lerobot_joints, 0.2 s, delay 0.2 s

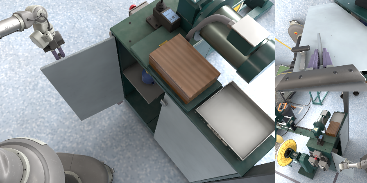R joints -35 91 -66 67 52 81 119, 550 -18 344, -39 -32 -86, 63 -78 0, 16. Torso joints 206. Camera 31 -438 1316, 38 5 -92, 12 -99 0
{"j1.pos": -34.6, "j2.pos": 90.8, "j3.pos": -65.9, "j4.pos": 66.6, "j5.pos": 52.0, "j6.pos": 80.7, "j7.pos": 119.1, "grip.pos": 17, "t1.pos": 206.3}

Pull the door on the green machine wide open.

{"j1.pos": -33.3, "j2.pos": 90.9, "j3.pos": -65.7, "j4.pos": 64.1, "j5.pos": 52.4, "j6.pos": 81.8, "j7.pos": 120.8, "grip.pos": 40, "t1.pos": 206.3}
